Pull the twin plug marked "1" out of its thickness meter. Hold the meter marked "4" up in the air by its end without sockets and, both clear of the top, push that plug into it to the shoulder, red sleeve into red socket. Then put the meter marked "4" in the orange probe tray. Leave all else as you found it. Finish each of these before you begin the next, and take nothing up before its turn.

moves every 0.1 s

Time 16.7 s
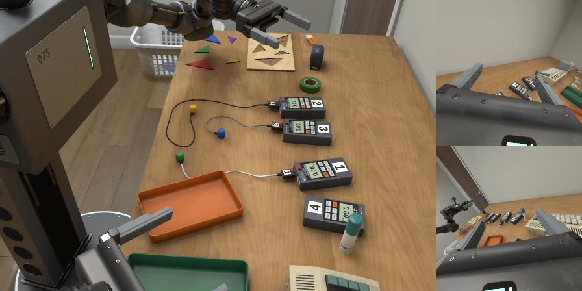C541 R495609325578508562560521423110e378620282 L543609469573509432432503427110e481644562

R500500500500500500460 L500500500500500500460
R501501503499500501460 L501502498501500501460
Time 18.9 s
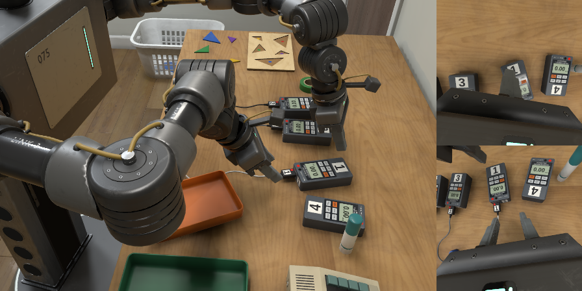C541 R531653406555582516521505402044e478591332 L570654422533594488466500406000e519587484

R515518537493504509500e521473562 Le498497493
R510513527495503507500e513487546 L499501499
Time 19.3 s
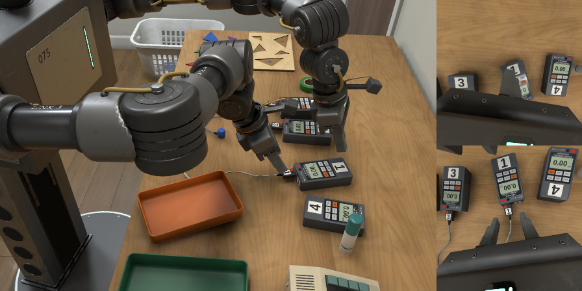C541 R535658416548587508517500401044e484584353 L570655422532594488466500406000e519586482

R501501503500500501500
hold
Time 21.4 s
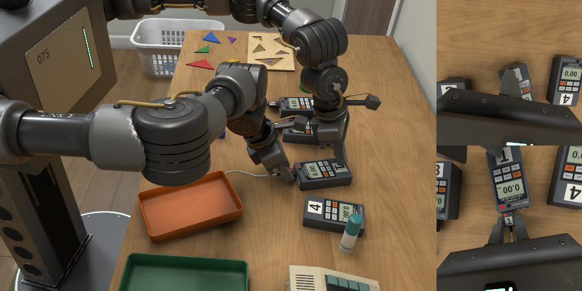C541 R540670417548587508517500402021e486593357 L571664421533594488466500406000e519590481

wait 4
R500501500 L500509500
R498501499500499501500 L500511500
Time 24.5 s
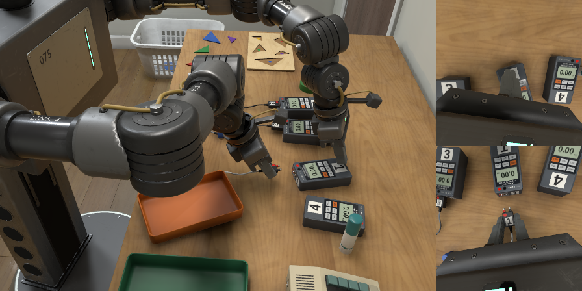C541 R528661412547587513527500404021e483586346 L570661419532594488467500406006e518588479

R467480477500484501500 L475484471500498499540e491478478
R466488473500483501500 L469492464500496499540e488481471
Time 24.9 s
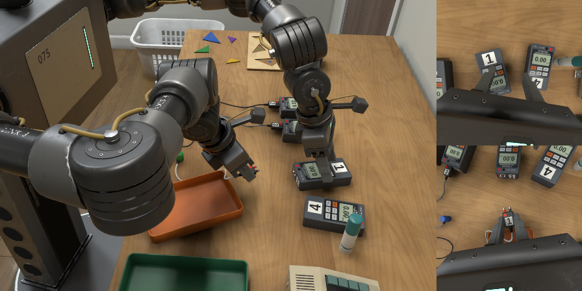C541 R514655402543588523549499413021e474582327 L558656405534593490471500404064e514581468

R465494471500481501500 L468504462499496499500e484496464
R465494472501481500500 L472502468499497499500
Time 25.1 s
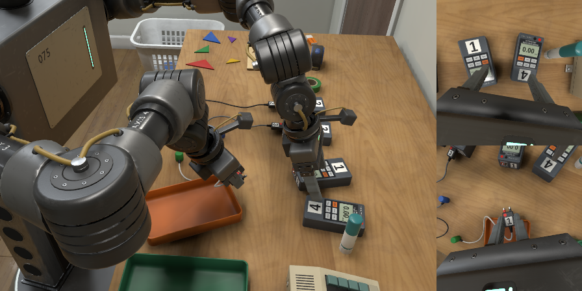C541 R507653396539588528560499420021e468583318 L552657397535593490474500403085e511580460

R469495475500483500500 L480501478500497499500
R474497479500486501500 L488501486
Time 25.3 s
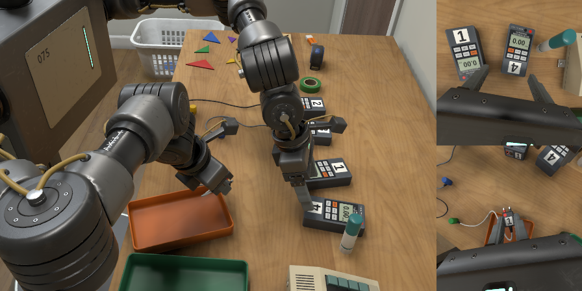C541 R501652390535587533569499428021e461584309 L547657392536593491476500403085e508581455

R482498485500490501500 L495501494
R488498491500494500500
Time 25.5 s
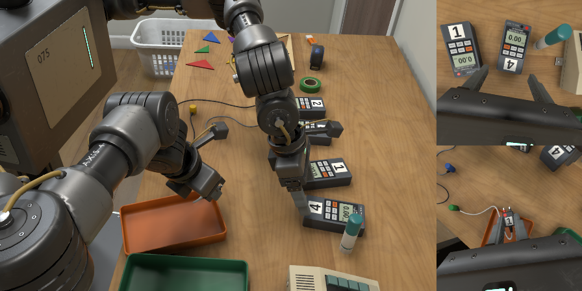C541 R497651386532588536575500433021e456585304 L546658390537593492477500403085e507581453

R494499496500497500500
hold
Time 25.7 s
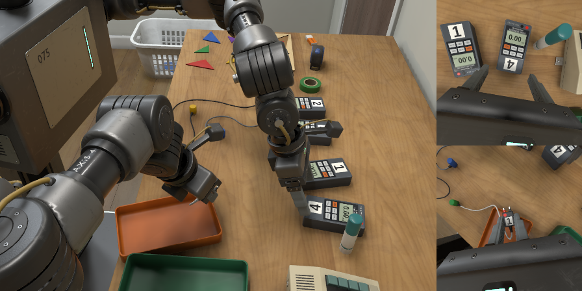C541 R495651385532587537576499435021e454585303 L546658390536593492477500403085e507581453

hold
hold
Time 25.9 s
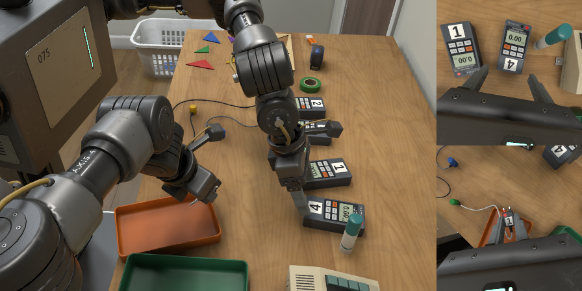C541 R495651385531588537576500435021e454585303 L546658390536593491477500403085e507581453

hold
L500500500
R499499501
R498499501
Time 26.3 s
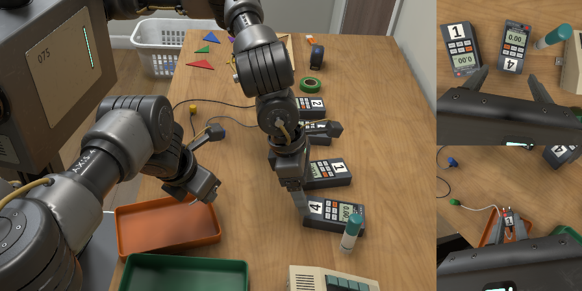C541 R495651386531588537576500435021e454585303 L546658390536593491477500403085e507581453

hold
hold
hold
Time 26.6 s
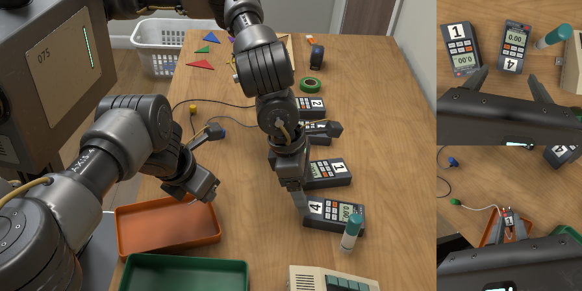C541 R495651386531588537576500435021e454585303 L546658390536593491477500403085e507581453

L501504499500500500506
L503509498
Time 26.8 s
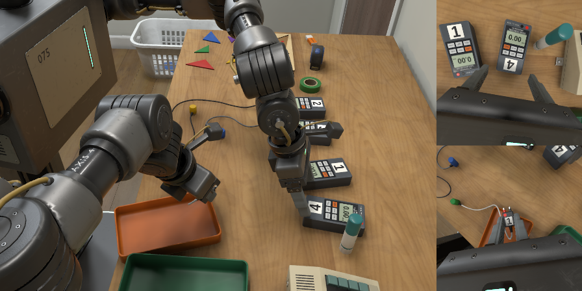C541 R495651386531588537576500435021e454585303 L546659390536593491477500403091e507581453

L506515498
L508519497
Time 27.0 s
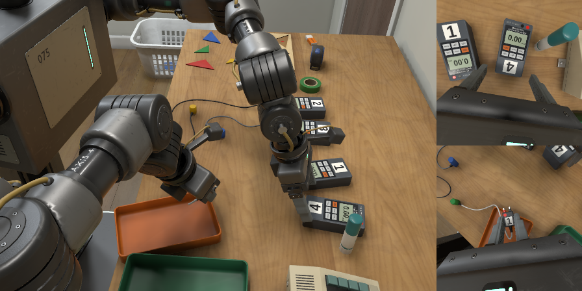C541 R495651386531588537576500435021e454585303 L548662390536593492477500403091e507583452

L508522498500499500500
L508520498
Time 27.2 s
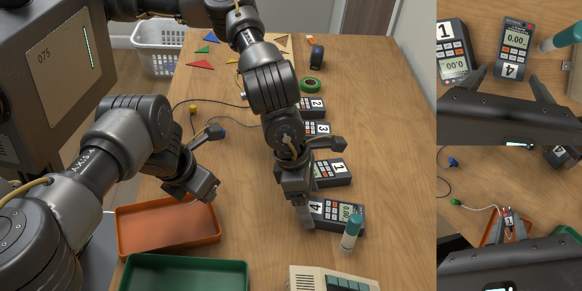C541 R495651386531588537576500435021e454585303 L549666389536593492478500403091e507587451

L506515499
L504509499
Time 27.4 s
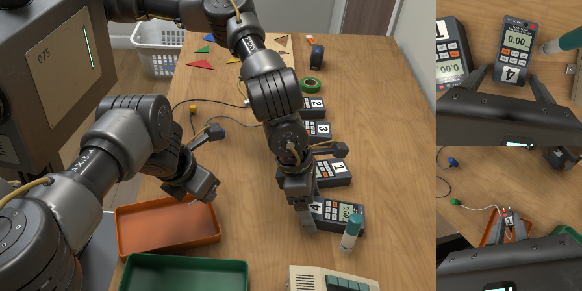C541 R495651386531588537576500435021e454585303 L551669389536593492478500403091e507589450

hold
hold
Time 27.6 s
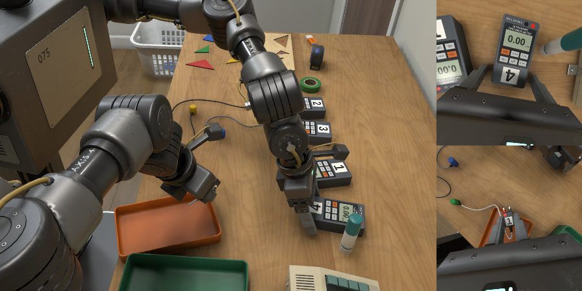C541 R495651386531588537576500435021e454585303 L551670389536593492478500403091e507590450

L500500500
L500500500500500500460
L500500500500500500460
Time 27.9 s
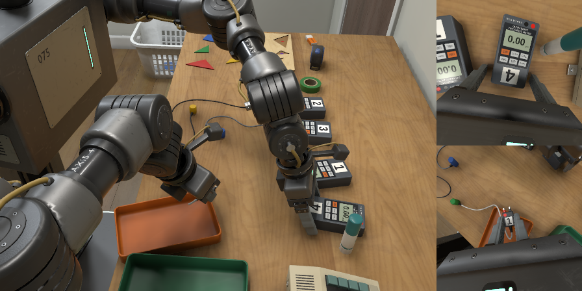C541 R495651386531588537576500435021e454585303 L551670389536593492478500403087e506590450

L500500500500500500460
L500500500500500500460
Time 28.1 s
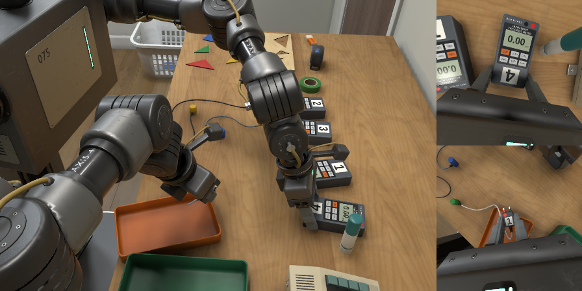C541 R495651386531588537576500435021e454585303 L551670389536593492478500403065e506590449

L500500500500500500490
L500500500500500500490
L500500500500500500490
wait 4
L499496501
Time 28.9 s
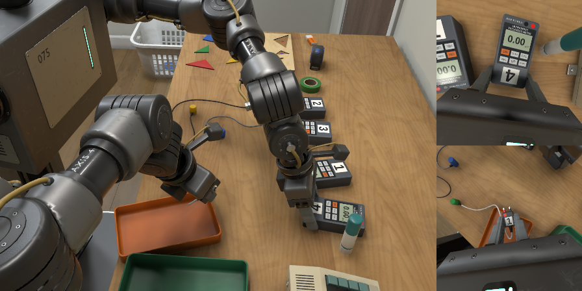C541 R495651386531588537576500435021e454585303 L551670389536593492478500403065e506590449

L497491501
L496483502500501500500
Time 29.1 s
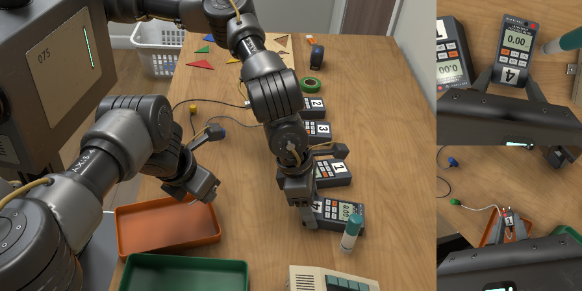C541 R495651386531588537576500435021e454585303 L550669389536593492478500403065e507589450

L493477503
L489474507499504499500
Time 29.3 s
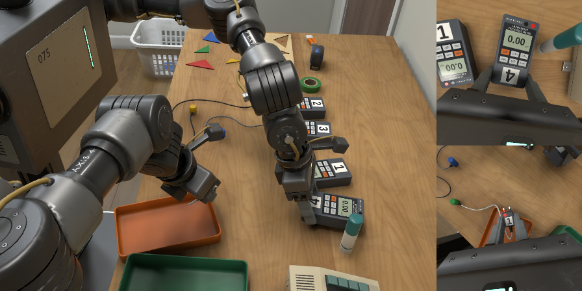C541 R495651386531588537576500435021e454585303 L549665389536593492477500403065e507586451

L486475511500508499500
L483479516500513500500
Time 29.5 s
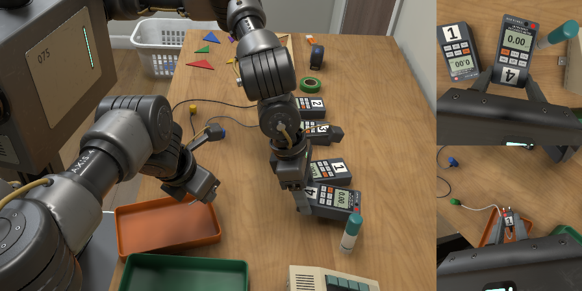C541 R495651385531588537576500435021e454585303 L547661390536593490474500404065e509582456

L480484520500517501500
L479488522500519500500
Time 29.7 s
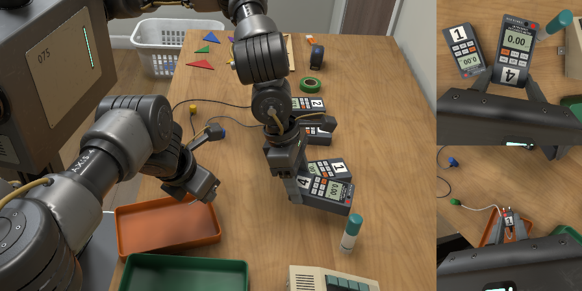C541 R495651386531588537576500435021e454585303 L542656395535593485461500408065e512579463

L479490521500520500500
L482492518500520500500e508489533
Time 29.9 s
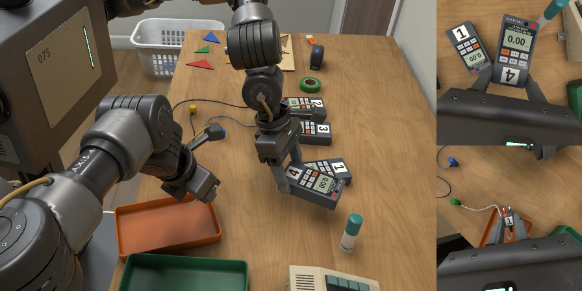C541 R495651386531588537576500435021e454585303 L538654399533593481449500414065e514577471

L485494514500520501500
L489497510500520500500
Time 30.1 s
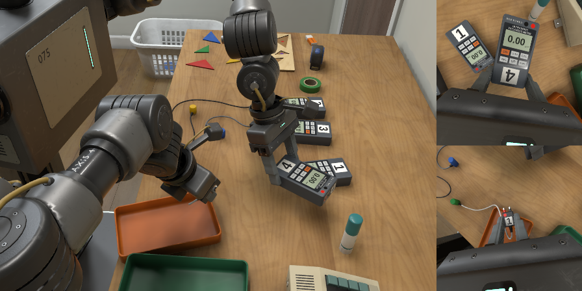C541 R495651386531588537576500435021e454585303 L535653402529593477437500422065e515575477

L493498506500520500500
L495498504500520500500
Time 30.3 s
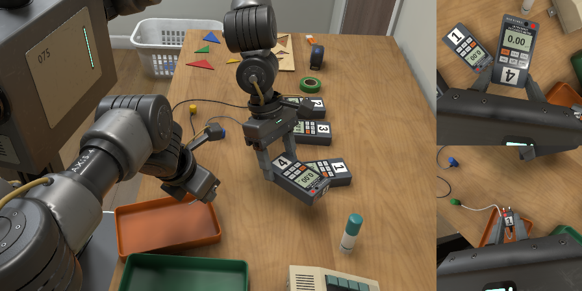C541 R495651386531588537576500435021e454585303 L533653404526593473427500432065e516575481

L495498503500520500500
L495498504500520500500
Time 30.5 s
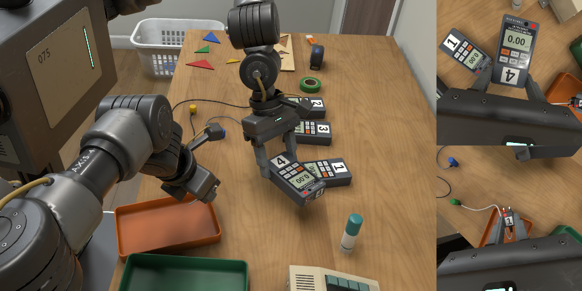C541 R495651386531588537576500435021e454585303 L533653404522593470420500440065e517575485

L495499504499520500500
L495499504499520500500
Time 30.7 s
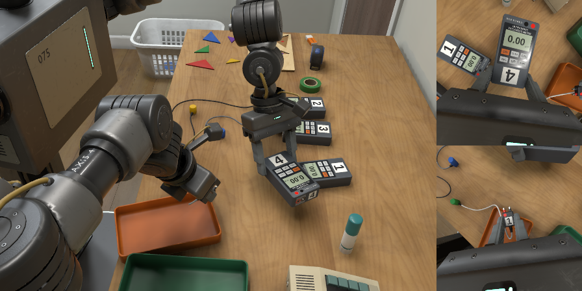C541 R495651386531588537576500435021e454585303 L532652405518593468412500452065e517575488

L495499504500519500500
L494498504500519500500
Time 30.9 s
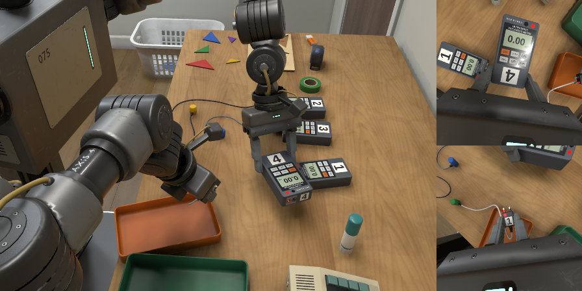C541 R495651386531588537576500435021e454585303 L530652406512593465405500469065e518575490

L494498504500520500500
L494498504499520500500
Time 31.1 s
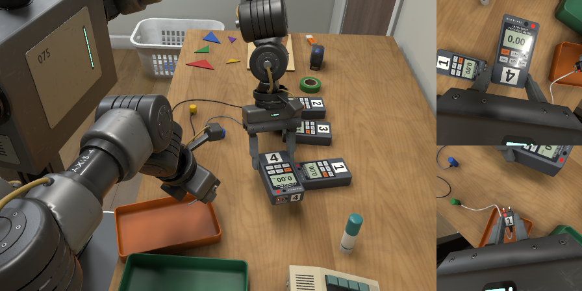C541 R495651386531588537576500435021e454585303 L529652407507593464402500483065e518575492

L495499504499520500500
L495499505500519500500
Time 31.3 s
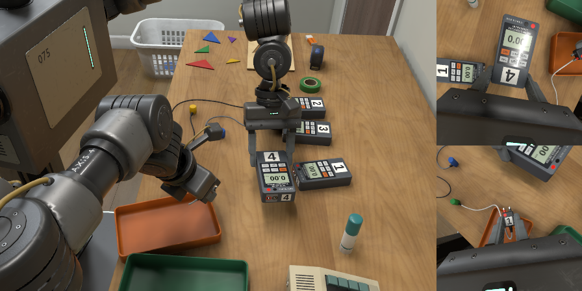C541 R495651386531588537576500435021e454585303 L528652407501593463400500497065e518575493

L495498505500519500500
L495498504500519500500
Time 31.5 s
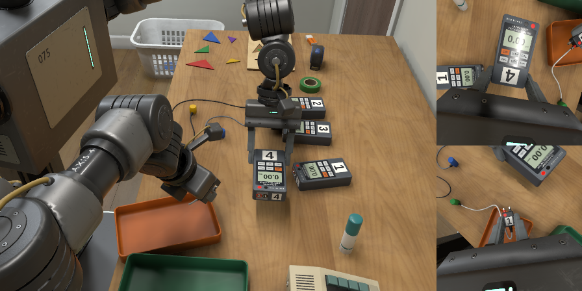C541 R495651386531588537576500435021e454585303 L527652408496593463401500511065e518575494

R500500501 L495498505499520500500
L494499505499520500500e498493499
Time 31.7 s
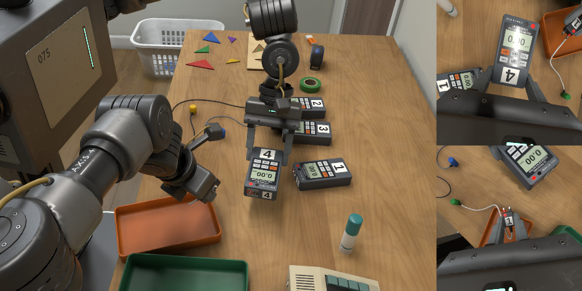C541 R495651386531588537576500435021e454585303 L526652409491593464403500525065e518574494

R501500502 L495499506500519500500e498493498
R501499502 L495498505500519500500e498494495
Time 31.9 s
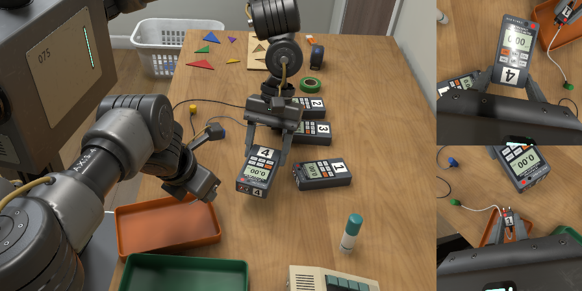C541 R495651386531588537576500435021e455585303 L525652410487593465406500535065e517573493

R502499502 L495498505500519500500e498495495
R502500502e502496503 L495499505499518500500e498495495
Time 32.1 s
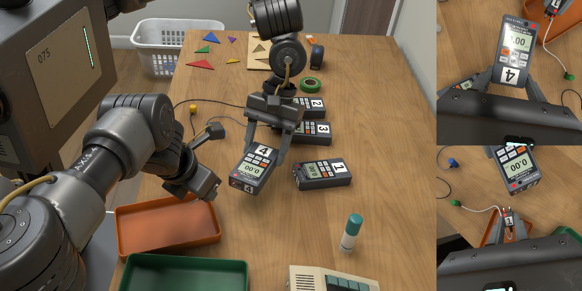C541 R496651386531588537576500435021e455584303 L524651411482593468414500550065e517572492

R502500503 L495499504500515500500
R502500504 L497499503500511500500
